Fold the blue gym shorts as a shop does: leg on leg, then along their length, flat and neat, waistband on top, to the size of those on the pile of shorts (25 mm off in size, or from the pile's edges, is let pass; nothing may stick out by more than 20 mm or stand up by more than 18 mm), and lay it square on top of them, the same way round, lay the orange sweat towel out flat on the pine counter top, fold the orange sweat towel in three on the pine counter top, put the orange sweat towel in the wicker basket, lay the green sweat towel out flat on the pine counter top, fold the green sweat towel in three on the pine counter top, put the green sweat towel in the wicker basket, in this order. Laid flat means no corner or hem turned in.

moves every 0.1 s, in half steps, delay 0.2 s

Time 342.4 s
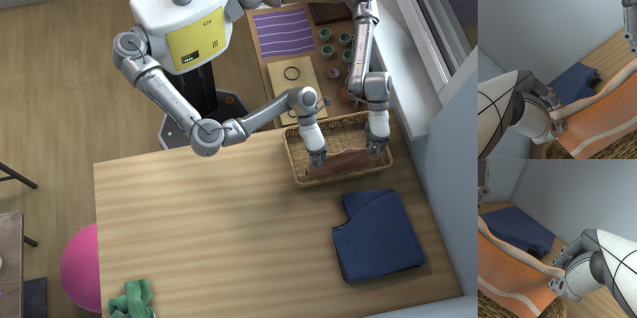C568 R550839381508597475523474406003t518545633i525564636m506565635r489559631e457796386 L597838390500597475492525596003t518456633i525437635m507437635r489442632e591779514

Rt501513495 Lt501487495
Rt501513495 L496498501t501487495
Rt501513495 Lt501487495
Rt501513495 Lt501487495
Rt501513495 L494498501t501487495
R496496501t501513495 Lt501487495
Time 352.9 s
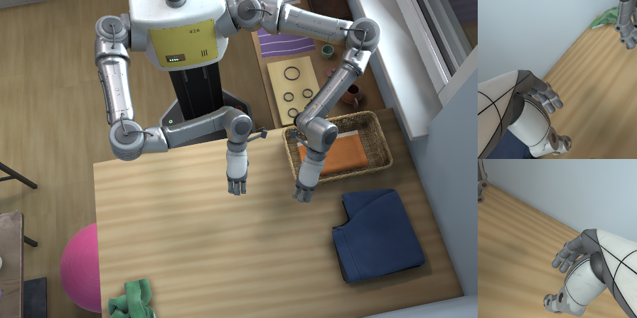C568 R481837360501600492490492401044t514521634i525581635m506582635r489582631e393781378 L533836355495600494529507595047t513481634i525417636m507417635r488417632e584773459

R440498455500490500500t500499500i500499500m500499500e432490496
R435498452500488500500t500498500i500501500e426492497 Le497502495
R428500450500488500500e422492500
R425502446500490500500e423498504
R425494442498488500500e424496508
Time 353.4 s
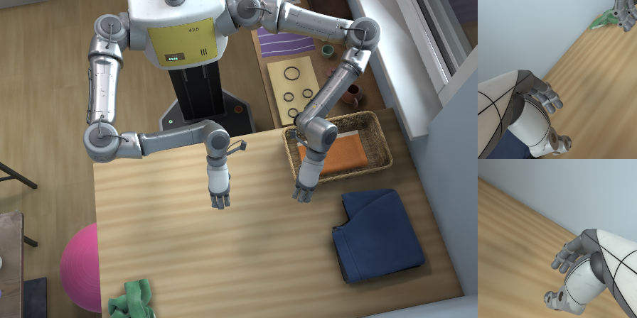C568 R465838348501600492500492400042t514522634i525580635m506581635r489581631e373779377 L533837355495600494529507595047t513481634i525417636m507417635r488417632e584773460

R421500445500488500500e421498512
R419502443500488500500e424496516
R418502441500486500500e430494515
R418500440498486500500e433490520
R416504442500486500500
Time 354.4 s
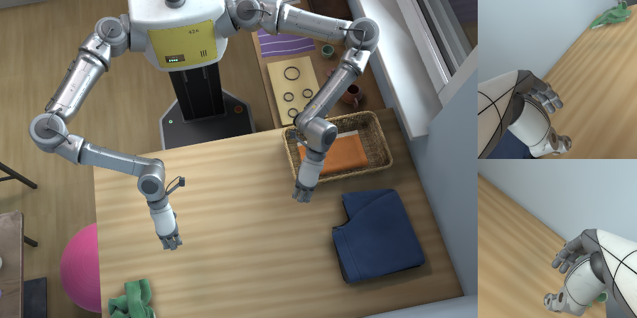C568 R423839316501600493523493403043t514521634i525581635m506581635r489581631e337775387 L533836355495600494529507595047t513481634i525417636m507417635r488417632e584772460

R414526449502494500500
R416530450502494500500
R423534453500496502500
R431536455500496502500
R442538459502494502500e514516491
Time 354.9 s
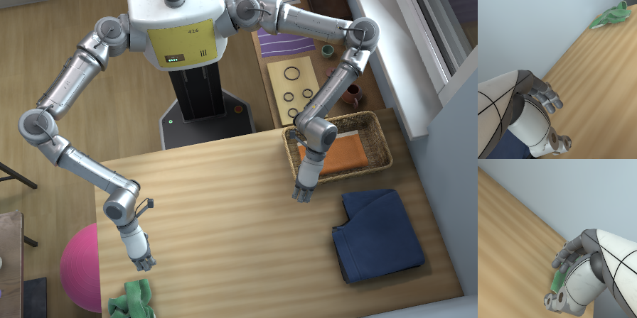C568 R403845303502600495529495404043t514521634i525581635m506581635r489581631e331776390 L533836355495600494529507595047t513481634i525417636m507417635r488417632e584772460

R451536459e521510492
R462532463500496500500
R469532468
R478536472
R486534474
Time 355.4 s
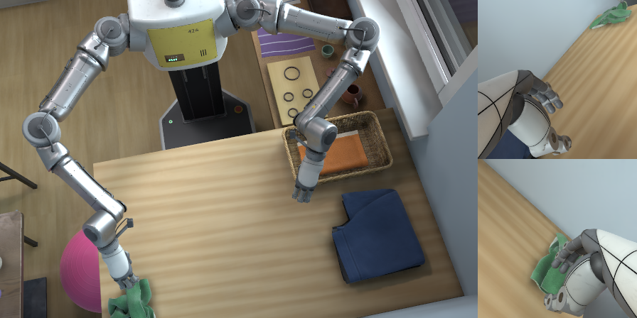C568 R387856290502600498534497406043t514521634i525581635m506581635r489581631e334780388 L533836355495600494529507595047t513481634i525417636m507417635r488417632e584772460

R493522485
hold
hold
hold
hold
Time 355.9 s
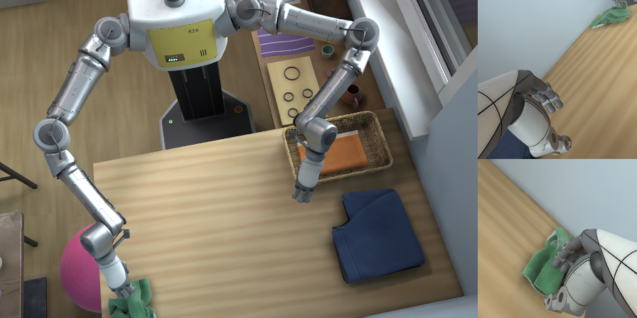C568 R385862285501600497533497406043t514521634i525581635m506581635r489581631e338784386 L533836355495600494529507595047t513481634i525417636m507417635r488417632e584772460

hold
R501500504500498500500
hold
hold
hold
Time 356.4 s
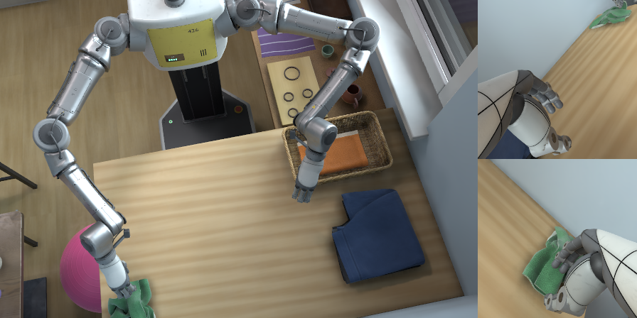C568 R385862285501600497534497406043t514521634i525581635m506581635r489581631e338784386 L533836355495600494529507595047t513481634i525417636m507417635r488417632e584772460

R501502504500502500500
R501508504
R498518502498504500500
R498524502
R499530504498504498500
R499530504498506498500
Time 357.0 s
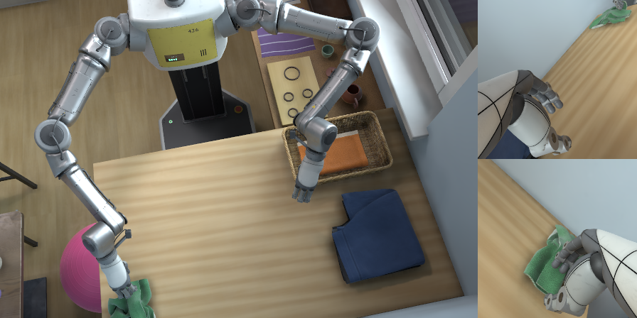C568 R385865285501600497532496405043t514521634i525581635m506581635r489581631e339785386 L533836355495600494529507595047t513481634i525417636m507417635r488417632e584772460

R499530504498506500500
R499526504498504500500
R498520502500504498500
R498514502
hold
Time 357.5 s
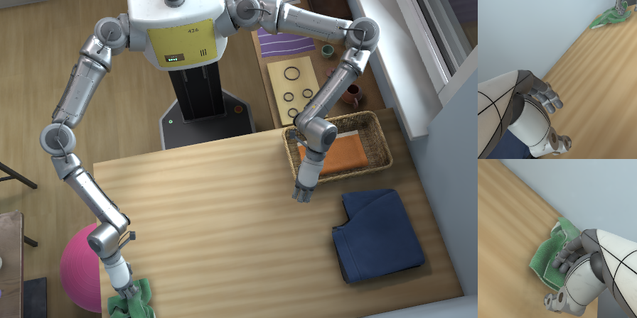C568 R385873285502600495528495404043t514521634i525581635m506581635r489581631e340793387 L533836355495600494529507595047t513481634i525417636m507417635r488417632e584772460

hold
Rm500500501
hold
Rt500501501i500499501m500499501r500498500
R498502502t500502500i500499500r500496500
R500502500t500507499i500496499m500498499r500494500
R500502498500500502500t500502500i500497500m500497500r500498500
R500502498t500501500i500499500m500499500r500498500
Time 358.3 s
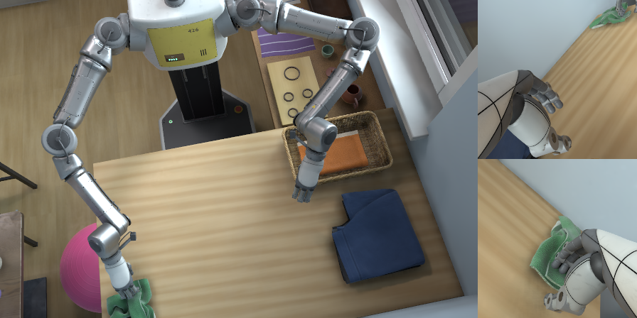C568 R385874285502600495527495404042t514522634i524580636m507580635r489579631e340793387 L533836355495600494529507595047t513481634i525417636m507417635r488417632e584772460

R500502500t500504499i500497500m500499500r500497500
R500502500t500502500i500499500m500499500
R500502498t500503501i500497501m500496501r500497500
R500502498t500502501i500497501r500497500
R500502498t500503501i500497501m500497501r500497500
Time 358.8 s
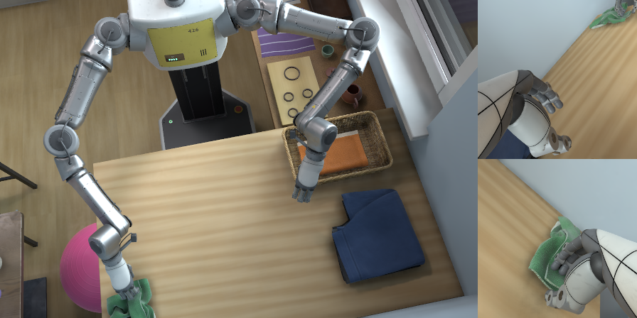C568 R385874284501600495527495404032t515527633i524575635m506575634r489574631e342794386 L533836355495600494529507595047t513481634i525417636m507417635r488417632e584772460

R500504500t501505500i500495500m500496500r500496500
R500504500t501505500m500496500
R500502498t500505499i500497499m500499500r500495500
Rt501510497i500494498m500497499r500495500
R500504500t501515495i499491497m500496499r500495500
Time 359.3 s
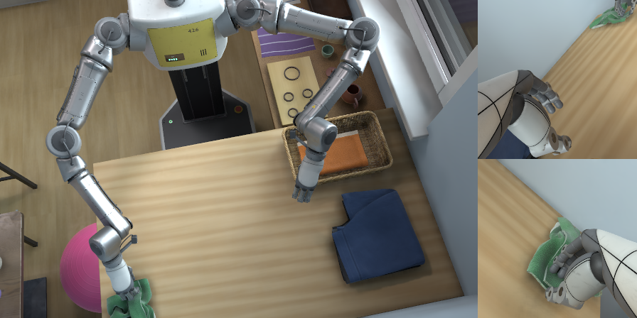C568 R386874282501600495527495404021t515531635i524569636m507569635r489569631e344794386 L533836355495600494529507595047t513481634i525417636m507417635r488417632e584772460

R500502500t501514496
R500502500t500508498
R500500498t499505499i500497500
R500500498t499505498m500499500r500499500
R500500498t500506498i500496499m500498500
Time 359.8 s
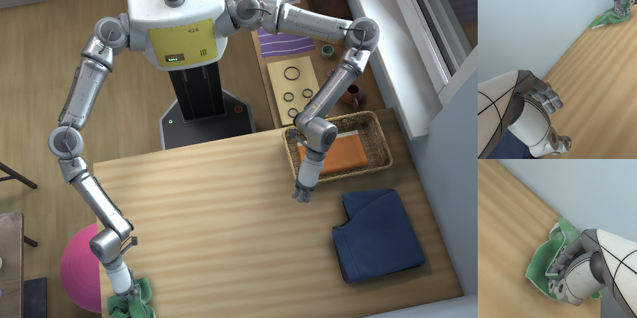C568 R386874281501600495527495404003t518544631i524561633m507564634r489563631e346794385 L533836355495600494529507595047t513481634i525417636m507417635r488417632e584772460

Rt500506498i500496499r500498500
R500500500t500507498m500498500
Rt500507498
Rt500507498i499496499m500498500r500499500
Rt500508498i499495499r500499500
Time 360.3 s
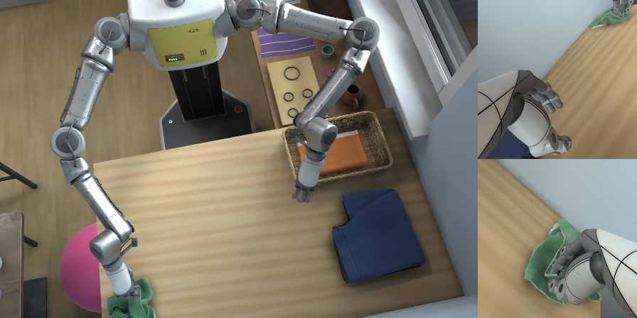C568 R386874280501600495527495404002t518544632i524560634m507563634r489561631e347794384 L533836355495600494529507595047t513481634i525417636m507417635r488417632e584772460

Rt500508498m500497500
Rt500508497r500498500
Rt500509497i500494498m500496499
Rt500510497r500498500
Rt500510497
Rt500510497i499494498
R501500504t500510496i499493498r500499500
R501486504t500510496
R501472504498498498500t500510497m499496499e495482495
R503460504496496499500t501511497
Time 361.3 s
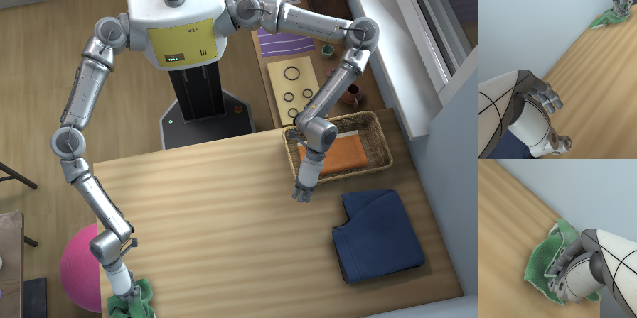C568 R386873280501600495527495404001t518544633i525559635m507563635r489557631e347794384 L533836355495600494529507595047t513481634i525417636m507417635r488417632e584772460

R501454504496496499500t501511496
R503446504496496499500t501511496i499493497m500495498r500499500
R503448505498496498500t501511496i498492497m500494498
R505446505495496497500t501511496
R508444507493494495500t501511496r500499500
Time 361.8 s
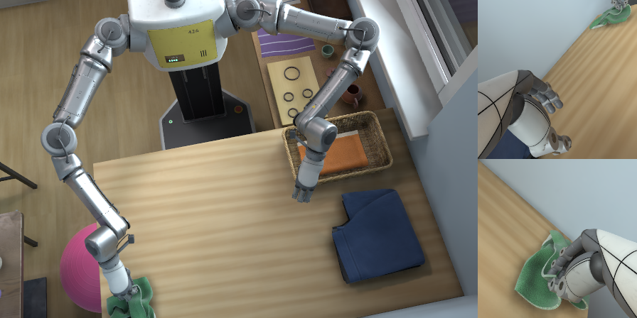C568 R387862280502600492531491405001t518544633i525560635m506563635r489556631e342786385 L533836355495600494529507595047t513481634i525417636m507417635r488417632e585772460

R508442509491492496500t501511496
R507438513489492494500t501512496i499492497e477472507
R510436516489492494500t501512496
R512434518489492494500t501512496
R515434521488492492500t501512495
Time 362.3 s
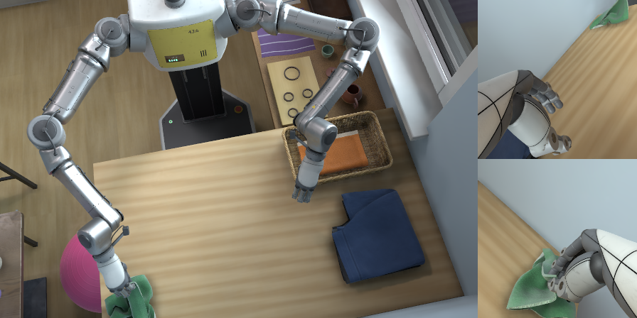C568 R390846281507598483536481409001t518544633i524560635m506562636r489555631e334779388 L533836355495600494529507595047t513481634i525417636m507417635r488417632e584772460

R516434525486492493500t501512495
R516432527486492493500t501512495
R518430529486490493500t501512496
R521430530486490493500t501512496
R521432530486490493500t501512496
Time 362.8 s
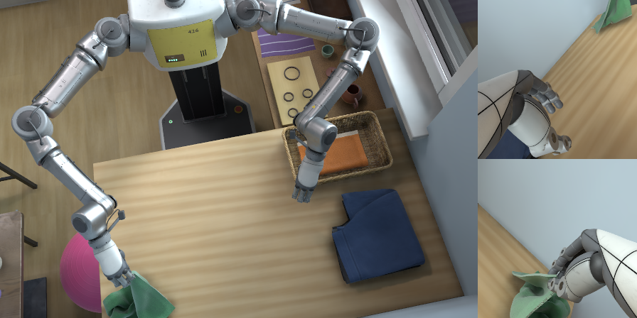C568 R394828287514595471541468415001t518544633i524560635m506562636r489555631e324775394 L533836355495600494529507595047t513481634i525417636m507417635r488417632e584772460

R521432530486490493500t501511496i499491497
R521430530486490493500t501511496
R521430532488488492500t501511496e484478513
R521432532490488492500t501512496e486472513
R523430534492486491500t501512496
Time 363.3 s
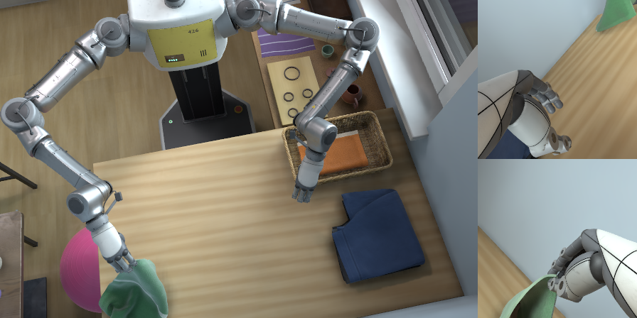C568 R400809294523589461546455424001t518544633i525560635m506562636r489555631e318772399 L533836355495600494529507595047t513481634i525417636m507417635r488417632e584772460

R524432536492486491500t501512496
R526432535492486491500t501512496m500493498r500499500
R524436538492488493500t501512496
R525434540492488493500t501512495m500493497
R525436540492488491500t501513495i499490497
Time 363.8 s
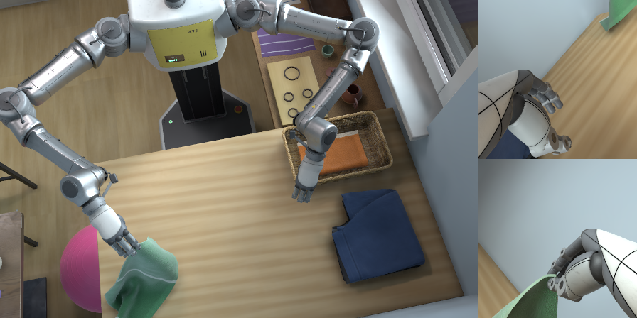C568 R407793302533585458551447432001t518544633i525560635m506562636r489555631e315766402 L533836355495600494529507595047t513481634i525417636m507417635r488417632e584772460

R527438539492486491500t501513496
R527440539492486493500t501513496m500493497
R527442541492488493500t501513495r500499500
R525446542492488493500t501514495m500492497
R525448540492488493500t501514495
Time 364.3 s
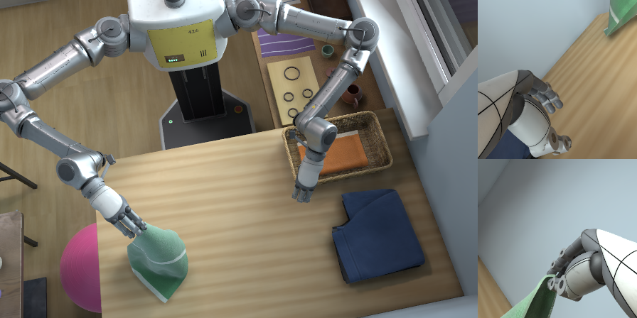C568 R414776312543579457555439443000t518544634i526559636m507562636r489554631e312761406 L533836355495600494529507595047t513481634i525417636m507417635r488417632e584773460

R525450540492488493500t501514495r500499500
R525452540494488493500t501514495
R524456538495488495500t501514495i498490496
R522458538495488495500t501514495
R522462536497486496500t501514495
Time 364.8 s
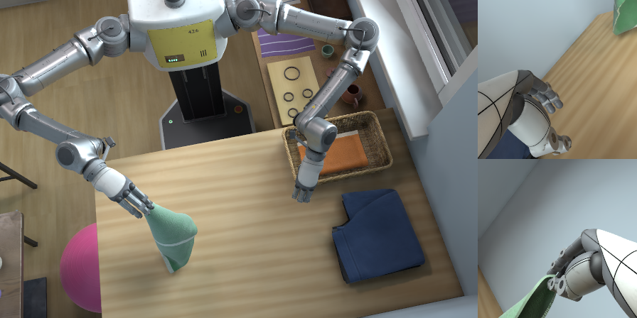C568 R422762323553573457557432454000t517544634i526559636m507562637r489553631e311756408 L533836355495600494529507595047t513481634i525417636m507417635r488417632e584773460

R521464534499486496500t501514495
R521466534499486496500t501514495
R520470535498486498500t501514495
R519472533498488498500t501514495
R517474531500490498500t501514494e508466507
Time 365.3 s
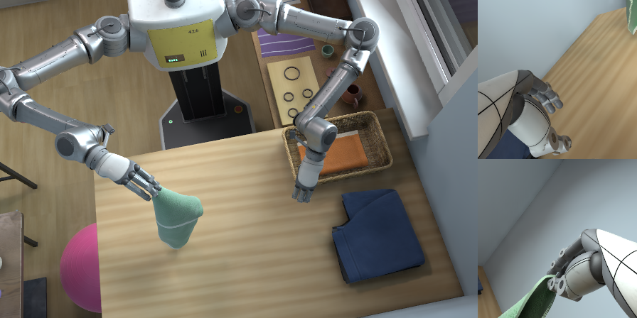C568 R429753332560571463560429463000t517544634i526558636m507562637r489553631e312748410 L533836355495600494529507595047t513481634i525417636m507417635r488417632e584773460

R514480528500490498500t501514494e508468507
R508488517t501514495e507478503
R504496507t501514495e506490499
Rt501514495e507498494
Rt501514495
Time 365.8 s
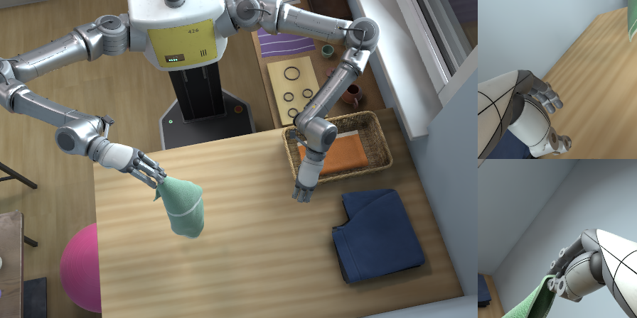C568 R432749336563570466562428467000t517544634i526558635m507562637r489553631e313742412 L533836355495600494529507595047t513481634i525417636m507417635r488417632e584772460

R499498504t501514495
Rt501514495
Rt501514495
R499498504t501514495
R499498504t501514495
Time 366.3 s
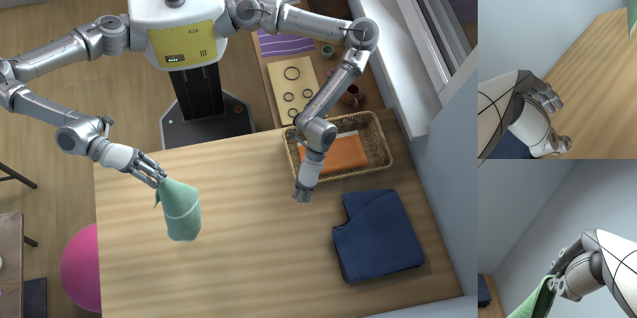C568 R432749337563570466562429467000t517544634i526558635m507562637r489553631e313742412 L533836355495600494529507595047t513481634i525417636m507417635r488417632e584772460

Rt501514495
Rt501514495
Rt501514495
Rt501514495
Rt501514495
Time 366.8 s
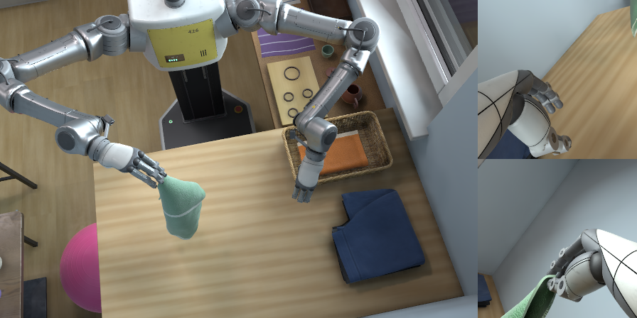C568 R432749337563570466562429467000t517544634i526558635m507562637r489553631e313742412 L533836355495600494529507595047t513481634i525417636m507417635r488417632e584772460

Rt501514495
Rt501514495
Rt501514495
Rt501514495
Rt501514495
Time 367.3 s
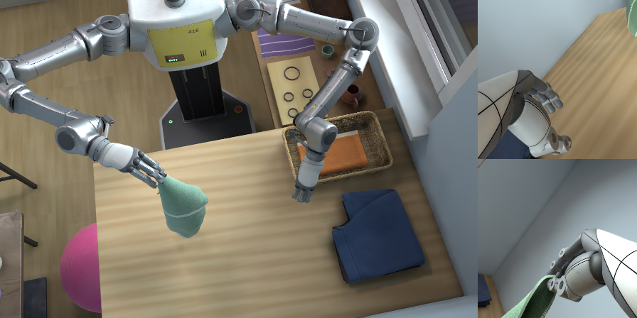C568 R432749337563570466562429467000t517544634i526558635m507562637r489553631e313742412 L533836355495600494529507595047t513481634i525417636m507417635r488417632e584772460

Rt501514495
Rt501514495
Rt501514495
Rt501514495
Rt501514495
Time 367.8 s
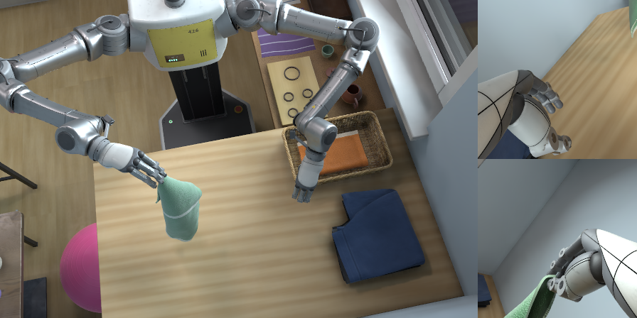C568 R432749337563570466562429467000t517544634i526558635m507562637r489553631e313742412 L533836355495600494529507595047t513481634i525417636m507417635r488417632e584772460

Rt501514495
Rt501514495
Rt501514495
Rt501514495
Rt501514495
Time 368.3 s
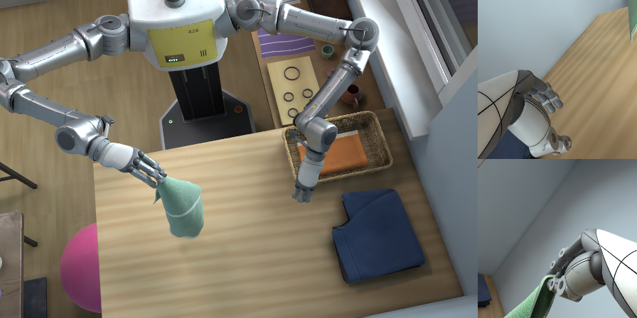C568 R432749337563570466562429467000t517544634i526558635m507562637r489553631e313742412 L533836355495600494529507595047t513481634i525417636m507417635r488417632e584772460

Rt501514495
Rt501514495
Rt501514495
Rt501514495
Rt501514495
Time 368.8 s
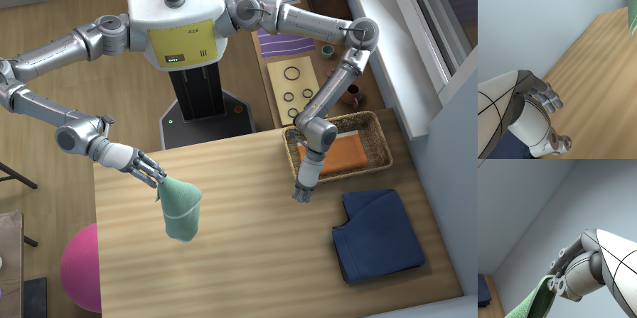C568 R432749337563570466562429467000t517544634i526558635m507562637r489553631e313742412 L533836355495600494529507595047t513481634i525417636m507417635r488417632e584772460

Rt501514495
Rt501514495
Rt501514495
Rt501514495
Rt501514495
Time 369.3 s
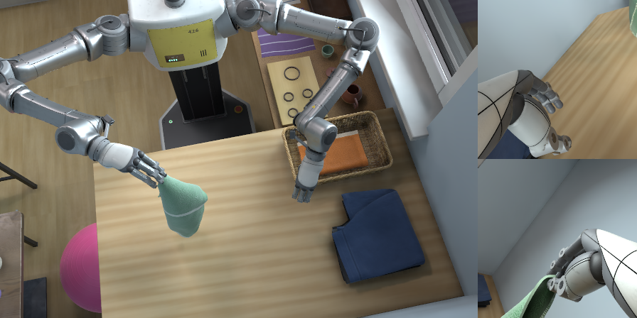C568 R432749337563570466562429467000t517544634i526558635m507562637r489553631e313742412 L533836355495600494529507595047t513481634i525417636m507417635r488417632e584772460

Rt501514495
Rt501514495
Rt501514495
Rt501514495
Rt501514495
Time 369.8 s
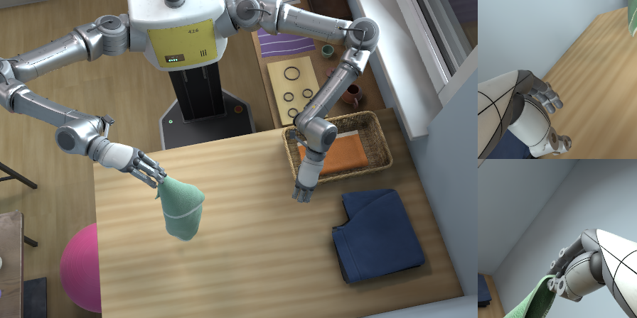C568 R432749337563570466562429467000t517544634i526558635m507562637r489553631e313742412 L533836355495600494529507595047t513481634i525417636m507417635r488417632e584772460

Rt501514495
Rt501514495
Rt501514495
Rt501514495
Rt501514495
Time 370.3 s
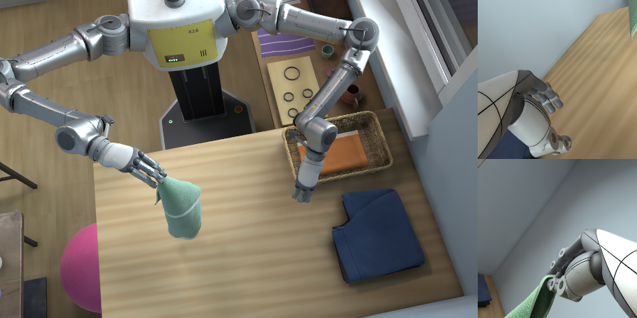C568 R432749337563570466562429467000t517544634i526558635m507562637r489553631e313742412 L533836355495600494529507595047t513481634i525417636m507417635r488417632e584772460

Rt501514495
Rt501514495
Rt501514495
Rt501514495
Rt501514495
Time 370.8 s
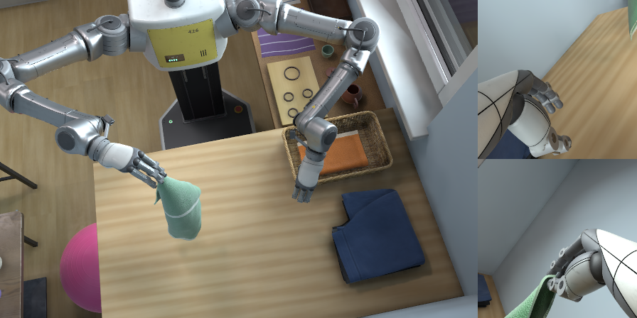C568 R432749337563570466562429467000t517544634i526558635m507562637r489553631e313742412 L533836355495600494529507595047t513481634i525417636m507417635r488417632e584772460

Rt501514495
Rt501514495
Rt501514495
Rt501514495
Rt501514495
